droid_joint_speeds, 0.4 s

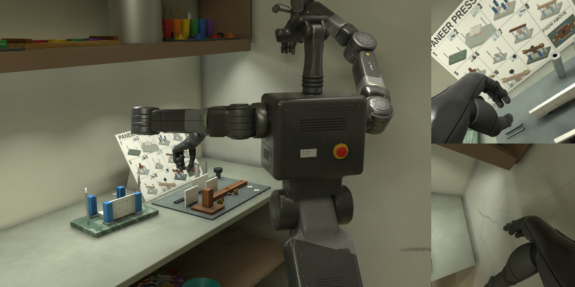R joints 128 15 -85 49 -93 94 -145, 567 -114 1407, 0 0 -100, 100 0 0, 96, tips 15 -12 123, 21 106 124, 4 106 125, -13 107 122, -28 104 102. L joints 85 62 -98 114 45 -85 101, 468 340 955, 0 1 -100, -73 -68 -1, 17, tips 14 -31 124, 24 -63 125, 6 -63 125, -10 -41 66, -21 -39 60. Torso joints 349. Base. Camera -1399 559 1515, 96 -18 -24, -18 -98 -1

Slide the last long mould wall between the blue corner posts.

[0.00, 0.00, 0.00, 0.01, 0.00, 0.00, 0.01, 0.00, 0.000, 0.000, 0.000, 0.000, 0.000, 0.000, 0.000, 0.000, 0.000, 0.000, 0.000, 0.000, 0.000, 0.000, 0.000, -0.13, -0.51, 0.01, -0.44, -0.03, -0.01, 0.14, 0.82, 0.000, 0.000, 0.000, 0.000, 0.000, 0.000, 0.000, 0.000, 0.000, 0.000, 0.000, 0.000, 0.000, 0.000, 0.000, 0.000, 0.000, 0.000, 0.000]
